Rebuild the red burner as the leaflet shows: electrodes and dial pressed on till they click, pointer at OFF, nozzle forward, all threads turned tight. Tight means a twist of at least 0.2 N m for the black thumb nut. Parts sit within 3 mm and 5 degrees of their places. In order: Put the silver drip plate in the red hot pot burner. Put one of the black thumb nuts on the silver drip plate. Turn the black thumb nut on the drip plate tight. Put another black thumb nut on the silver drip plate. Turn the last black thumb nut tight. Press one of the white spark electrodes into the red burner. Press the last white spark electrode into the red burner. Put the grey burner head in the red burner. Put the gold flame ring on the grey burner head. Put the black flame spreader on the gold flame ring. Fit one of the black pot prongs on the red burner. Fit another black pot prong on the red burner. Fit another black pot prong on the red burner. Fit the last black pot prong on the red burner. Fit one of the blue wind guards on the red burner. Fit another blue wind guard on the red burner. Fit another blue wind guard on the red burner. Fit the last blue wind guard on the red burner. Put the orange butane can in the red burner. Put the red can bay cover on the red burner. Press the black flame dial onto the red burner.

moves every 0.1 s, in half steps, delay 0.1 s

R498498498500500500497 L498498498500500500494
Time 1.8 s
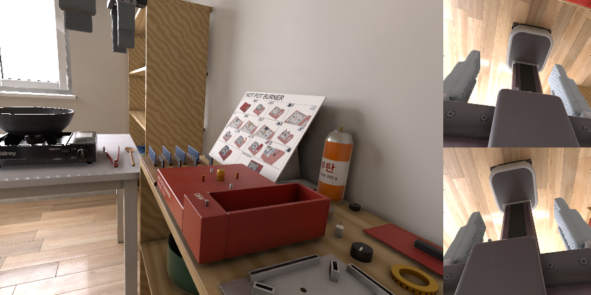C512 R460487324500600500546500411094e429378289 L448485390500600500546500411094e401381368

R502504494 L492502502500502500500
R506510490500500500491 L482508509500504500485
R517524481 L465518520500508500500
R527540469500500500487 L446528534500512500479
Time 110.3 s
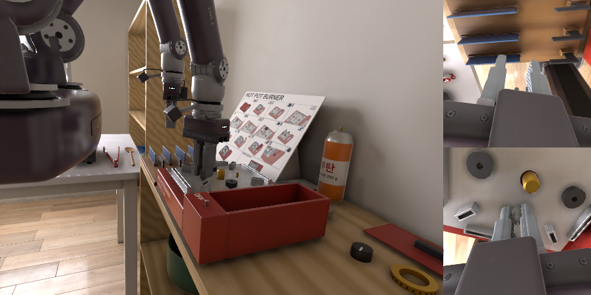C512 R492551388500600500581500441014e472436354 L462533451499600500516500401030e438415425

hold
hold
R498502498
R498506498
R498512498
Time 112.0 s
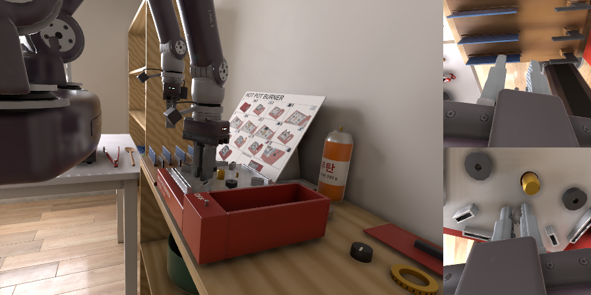C512 R492552388500600500581500441014e473437355 L462532451499600500516500401030e438415425

hold
R498496498
hold
R498496498
R498486498
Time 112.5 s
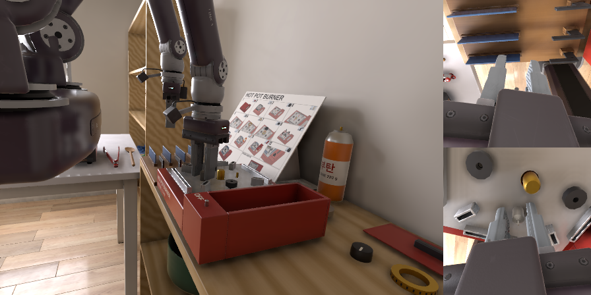C512 R492551388500600499581500441026e472436355 L462532450499600500516500401030e437415425

R500472498
R500454498
R500442494
R509446472500506500500
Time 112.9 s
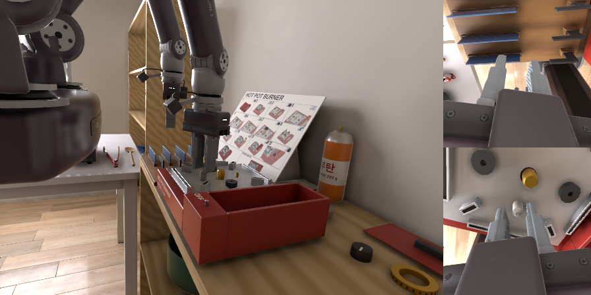C512 R492545388500600500581500441026e471432352 L462532450499600500516500401030e438415425

R520460447500514500500
R534476419500522500500
R543490398498530500500 L500496498
R545494390498532500500 L502488498
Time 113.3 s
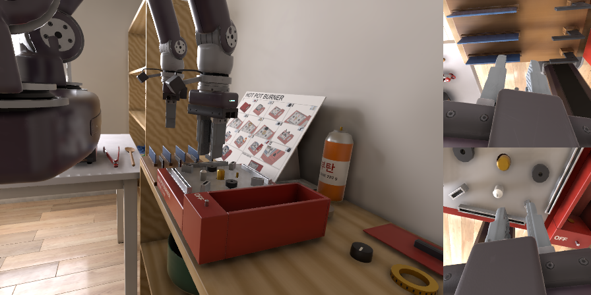C512 R497537378500600500575500434026e471425342 L462532450499600500516500401030e438415425

R545494388498532500500 L508482496
R543494388498532500500 L530496497500496500500
R543496388498532500500 L556518497500494500500
R547496388496532498500 L576536497500492500500
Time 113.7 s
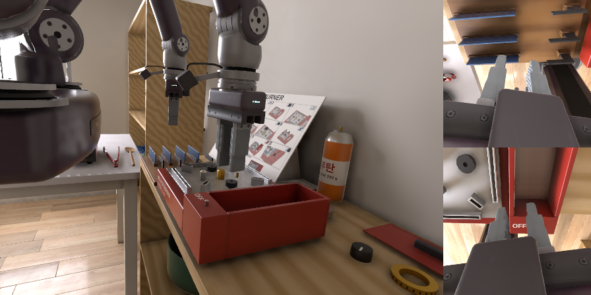C512 R506535355499600501557501418026e474421330 L465531450499600500517500401030e439415425

R547494386496532498500 L588546498500490500500
R545494388498532500500 L592550498500490498500
R543494390498532500500 L594552496500490498500
R539494398496528498500 L594550496500490498500
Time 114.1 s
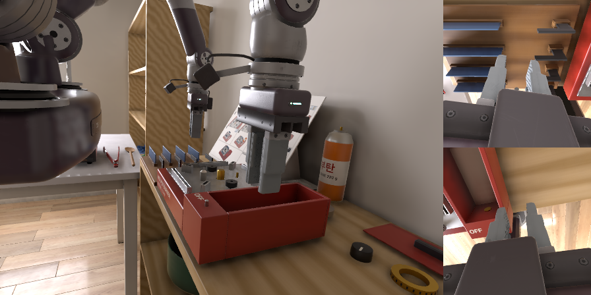C512 R516534331499600501536502407026e478420318 L484540450498600500524500403030e453425428

R532496413496524498500 L590550496500492498500
R523496439496518500500 L576548497500492496500
R514498461496510500500 L560544499500494496500
R505498480 L536534500
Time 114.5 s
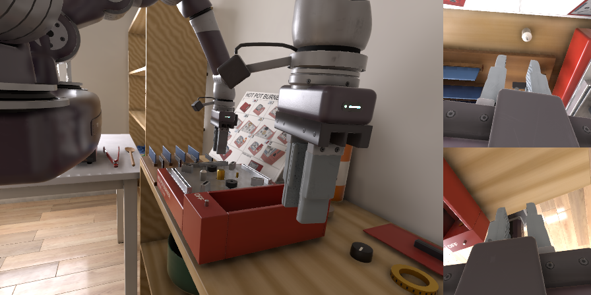C512 R524533313499600501518501402026e481421311 L503551449498600499530500405030e466440429

L512526501500498498500
L500514500
R498498500500502500500
hold
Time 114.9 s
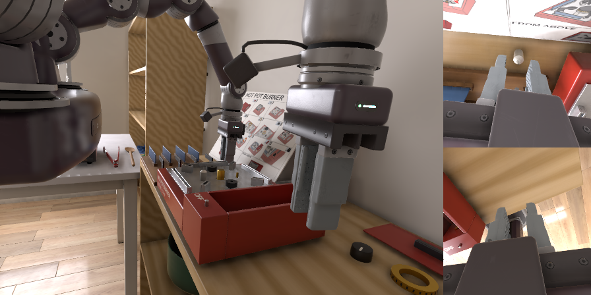C512 R524533311499600500517500401026e482421310 L508557449499600499532500405030e470446429

hold
L498510496
L498522496500500498500
L498530496
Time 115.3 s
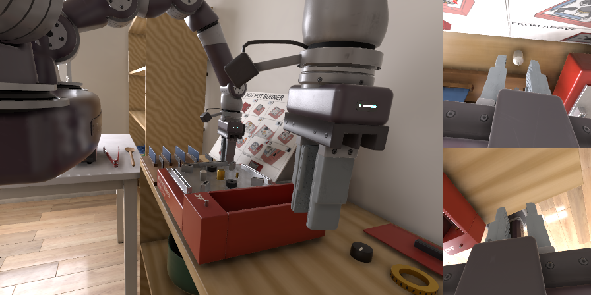C512 R524533311499600500516500401026e482421310 L508558449499600499532500405030e470447429

L498532498
L498524500
L498512500500500500470
L498504500
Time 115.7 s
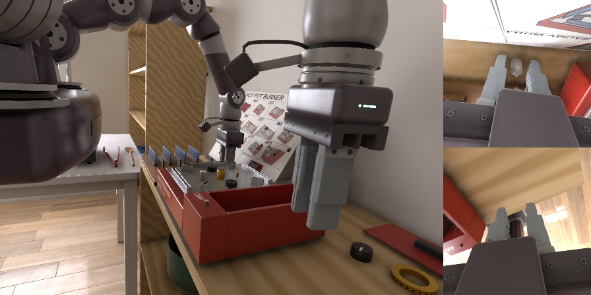C512 R525533311499600500516500401026e482421310 L508565449500600499532499405030e472451430

hold
hold
hold
L498486500
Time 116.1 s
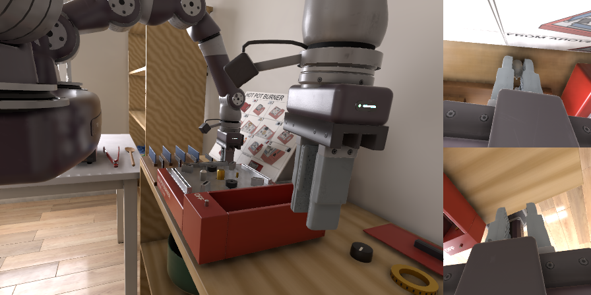C512 R524533311499600500516500401026e482421310 L508566449500600499532499405014e472452430

L500470498
L500448494500504500500
L499430488500510500500
L499426472500522500500
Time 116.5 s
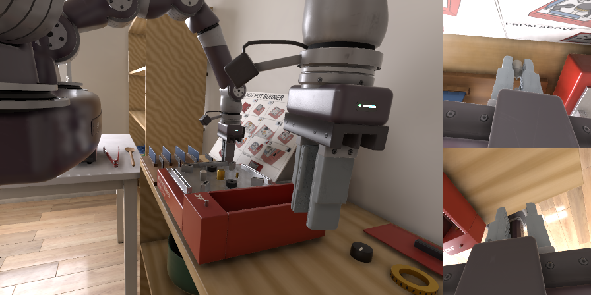C512 R525533311499600500516500401026e482421310 L508557448500600500530500405014e470447429

L504432454500536500500
L507446430500556502500
L508462406498574502500
L509476392498586502500
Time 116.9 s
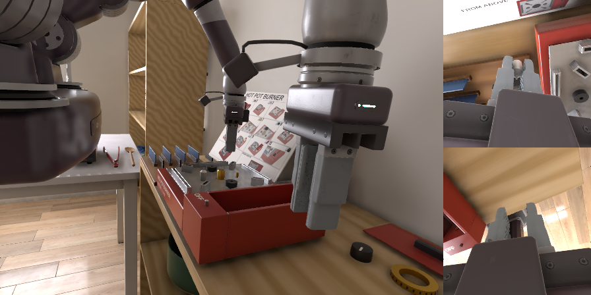C512 R524533311499600500516500401026e482421310 L510544436500600500496500400014e467436421

L511484388498590500500
L511488386498592500500
L509490390498588500500
L506500406498574500500
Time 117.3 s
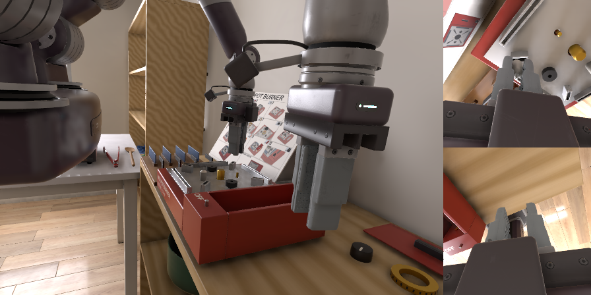C512 R525533311499600500516500401026e482421310 L513541411500600501434500425014e468431406

L505512430498558500500
L502522462498534500500
L501524486
L498516498
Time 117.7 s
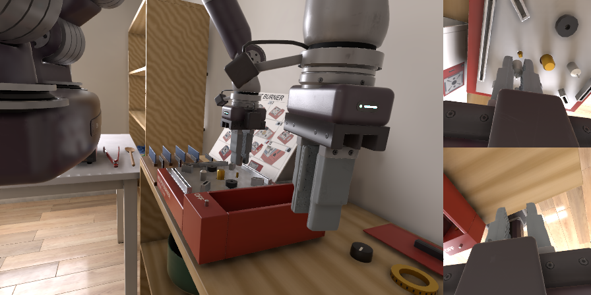C512 R525533310499600500516500401026e482421310 L514544399499600500412500452014e470433398

hold
R496498500
hold
hold
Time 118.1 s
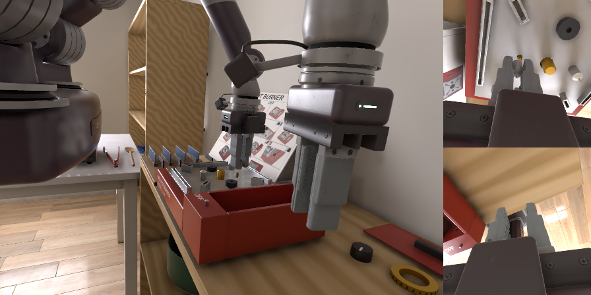C512 R524533310499600500516500401026e482421310 L514546399500600500412500452014e471434397

hold
L498500502
L498500504
hold
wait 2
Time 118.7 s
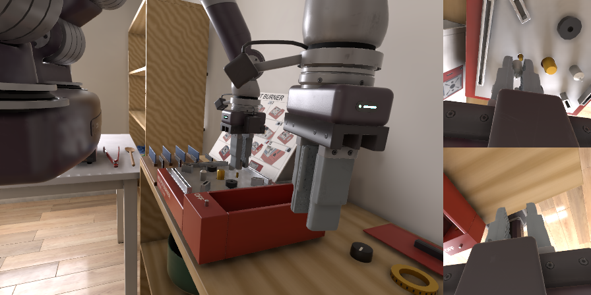C512 R524533310499600500516500401026e482421310 L514546399500600500412500452014e471434398

L496502496
L494506494
L494508494
L496508498
L496508500
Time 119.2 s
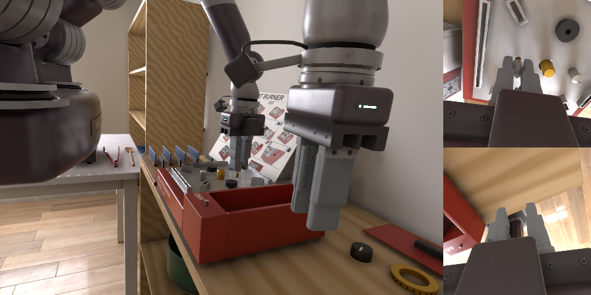C512 R524533310499600500516500401026e482421310 L513547398500600500412500452014e471435397

L496508500
L496510500
L498508502
hold
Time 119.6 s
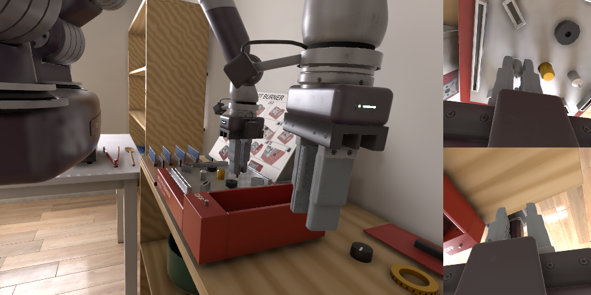C512 R524533310499600500516500401026e482421310 L513549398500600500412500452014e472436397

L498498502
hold
hold
L498502502
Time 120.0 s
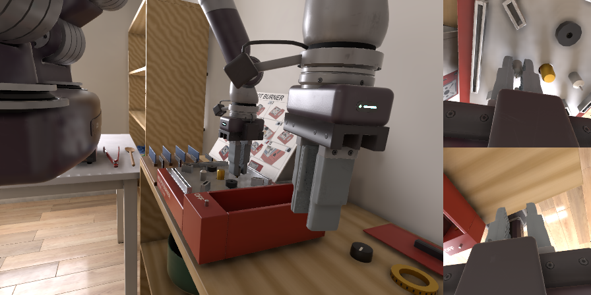C512 R524533310499600500516500401026e482421310 L513550398500600500412500452014e472436397

L498506502
L498512502
L498514502
L498516502
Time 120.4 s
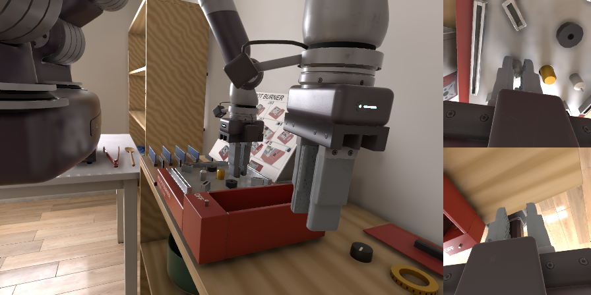C512 R524533310499600500516500401026e482421310 L513551398500600500412499452014e473437397

L498520502
hold
L498518502500500500500
L498514502
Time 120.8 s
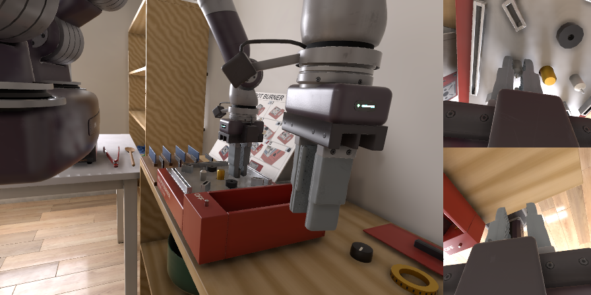C512 R524533310499600500516500401026e482421310 L513551398500600500412500452014e473438397

L498506502
L498500502
L498496502
L498494502
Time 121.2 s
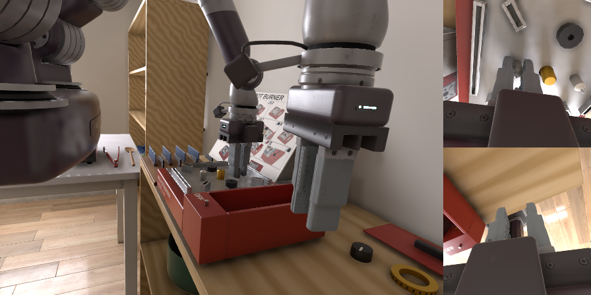C512 R524534310499600500516500401026e482421310 L513551398500600500412500452014e472437397

hold
hold
L498494502500500500512
hold
hold
